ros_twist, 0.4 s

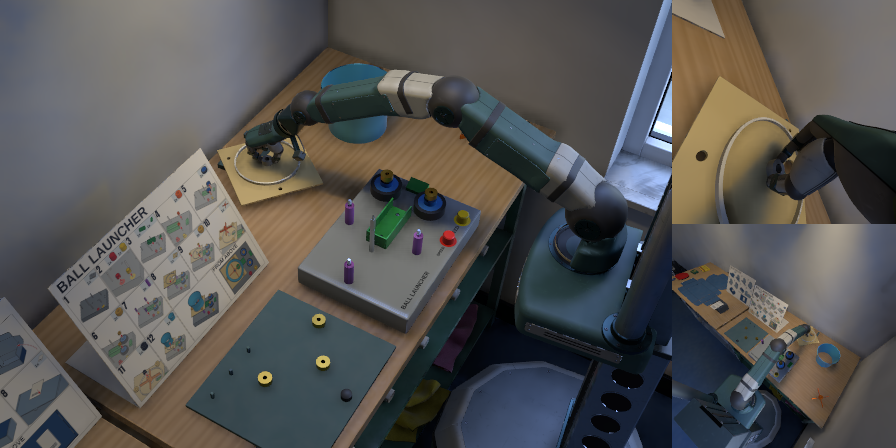R 814 -60 874, 7 -26 -96, 97 26 0, 10, tips 14 27 124, 16 61 125, 6 44 66. Base. Camera 52 1210 2249, 28 -62 -74, -91 -42 0

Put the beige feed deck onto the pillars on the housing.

twist: {linear: {x: 0.001, y: -0.002, z: 0.000}, angular: {x: 0.55, y: 0.04, z: -0.74}}
gripper: {position: 0.000}
thumb: {thumb_x: -0.001, thumb_y: -0.013, thumb_z: 0.005}
index: {index_x: -0.004, index_y: 0.013, index_z: 0.004}
middle: {middle_x: 0.000, middle_y: 0.003, middle_z: -0.008}
cmd_vel: {linear: {x: 0.000, y: 0.000}, angular: {z: 0.000}}
